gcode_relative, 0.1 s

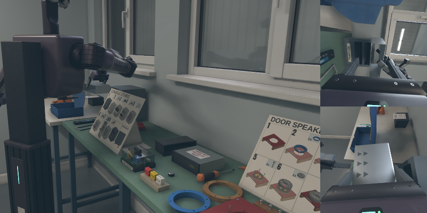R 591 200 256, 23 61 -76, 94 -35 0, 106. L 492 285 226, 86 -51 0, -1 -1 100, 85. Base. Camera -872 -1014 498, 88 43 -20, 44 -90 2

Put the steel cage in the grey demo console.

T1 G91 G1 X-1.4 Y3.0 Z-4.6 A-0.2 B-0.1 C0.3 S96.3
T2 G91 G1 X6.8 Y-3.8 Z-0.6 A-0.4 B0.1 C0.0 S85.0
